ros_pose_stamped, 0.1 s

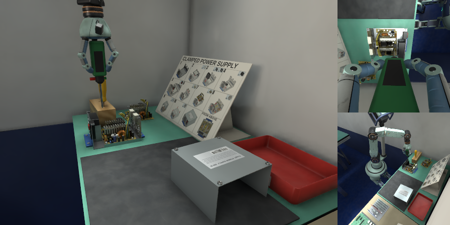R 334 228 242, 2 0 -100, -87 48 -2, 40, tips 0 -28 145, 25 16 146, -23 13 145. Base. Camera 247 -522 330, 39 87 -31, 91 -41 1
pose: {position: {x: 0.3336, y: 0.2279, z: 0.2421}, orientation: {x: -0.508, y: 0.861, z: -0.007, w: 0.007}}
gripper: {position: 0.0402}
thumb: {thumb_x: 0.0000, thumb_y: -0.0282, thumb_z: 0.1453}
index: {index_x: 0.0253, index_y: 0.0163, index_z: 0.1456}
middle: {middle_x: -0.0226, middle_y: 0.0130, middle_z: 0.1453}
base: {forward: 0.0000, left: 0.0000, turn_left: 0.000}

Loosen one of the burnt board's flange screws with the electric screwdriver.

pose: {position: {x: 0.3309, y: 0.1825, z: 0.2421}, orientation: {x: -0.508, y: 0.861, z: -0.008, w: 0.005}}
gripper: {position: 0.0256}
thumb: {thumb_x: 0.0010, thumb_y: 0.0011, thumb_z: 0.1308}
index: {index_x: -0.0098, index_y: -0.0066, index_z: 0.1226}
middle: {middle_x: 0.0108, middle_y: -0.0063, middle_z: 0.1229}
base: {forward: 0.0000, left: 0.0001, turn_left: 0.000}
